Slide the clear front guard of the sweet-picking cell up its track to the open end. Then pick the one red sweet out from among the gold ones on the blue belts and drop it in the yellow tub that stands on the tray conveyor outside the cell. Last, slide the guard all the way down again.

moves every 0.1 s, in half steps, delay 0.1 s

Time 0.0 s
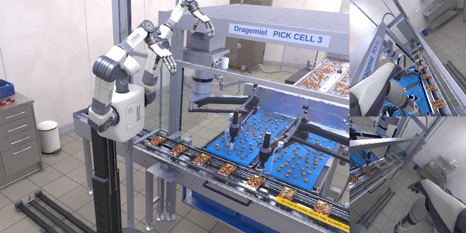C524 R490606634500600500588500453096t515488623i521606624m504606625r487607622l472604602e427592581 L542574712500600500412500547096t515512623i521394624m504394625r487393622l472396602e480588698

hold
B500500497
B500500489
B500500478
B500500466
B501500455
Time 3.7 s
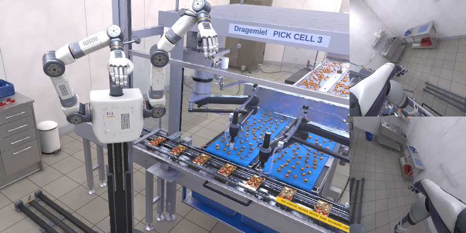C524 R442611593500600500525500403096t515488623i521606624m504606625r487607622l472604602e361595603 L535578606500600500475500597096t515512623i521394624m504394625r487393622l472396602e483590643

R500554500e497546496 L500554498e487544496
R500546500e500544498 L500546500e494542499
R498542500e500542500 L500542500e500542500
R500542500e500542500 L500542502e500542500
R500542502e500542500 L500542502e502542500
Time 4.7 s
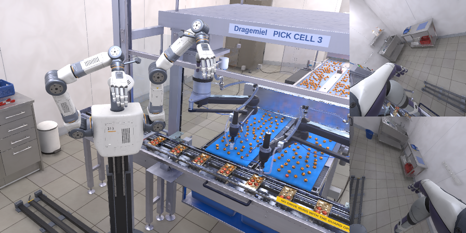C524 R442635592500600500525500403096t515488623i521606624m504606625r487607622l472604602e361618602 L535602606500600500475500597096t515512623i521394624m504394625r487393622l472396602e481613642

hold
hold
hold
hold
hold
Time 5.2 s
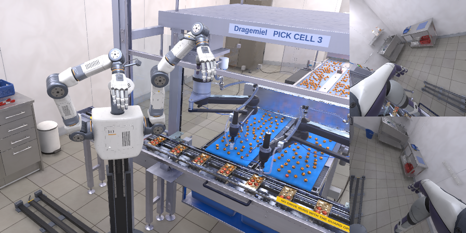C524 R443637593500600500525500403096t515488623i521606624m504606625r487607622l472604602e361623603 L535604606500600500475500597096t515512623i521394624m504394625r487393622l472396602e483618643

hold
Lr500503501
Li501500500m501500500r500525500l501510505
Li502500500m502500500r501555484l504540505
Li502500500r502559458l507562483
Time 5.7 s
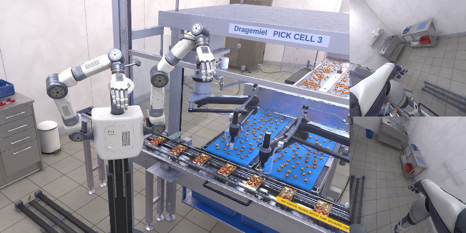C524 R443637592500600500525500403096t515488623i521606624m504606625r487607622l472604602e361623603 L535604606500600500475500597096t515512623i522395624m504394625r487409623l472401605e483618643

Lr502538446l506552457
Lr502513462l503525456
Ll500503473
Lr500500496l500500493
L504504497502500500500t500494501i501509501m500507500r500500498l500499496
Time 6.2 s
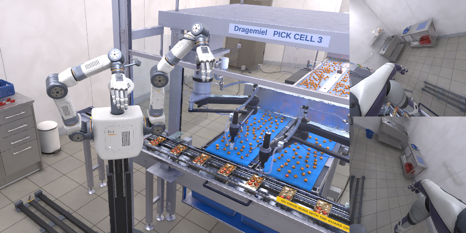C524 R442637592500600500525500403096t515488623i521606624m504606625r487607622l472604602e361623603 L535604606500600500475500597096t515512623i523394624m506394625r490460568l478462562e483618643

L514514479507502495500t500488501i501515501m500512500e504502491
L526528458514504487500t500487501i500514501m500512500e507504484
L538544435523506481500t500487500i500511500m500512500e513508473
L545554420528508478500t500488500i500511500m500512500l501500500e519514464
L550560415530508476500t500487500i500510500m500512500e522516459
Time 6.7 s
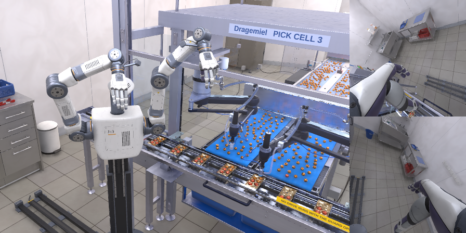C524 R442637593500600500525500403096t515488623i521606624m504606625r487607622l472604602e361623603 L541611597510599512478490597070t515496624i524413626m506410625r490460566l478461560e485619640

L549562419530508476500t500489500i500505500m500511500e522518457
L548564423530510478500t500490499i500504499m500504499r500500499l500500499e522524449
L549568427528510478500t500497500i500504500m500504500r500499500l500500499e520530439
L549572429530510478500t500495500i500505500m500504500e517538433
L549576431531512480500t501482497i499511499m500512498r500499498l500500498e515544430
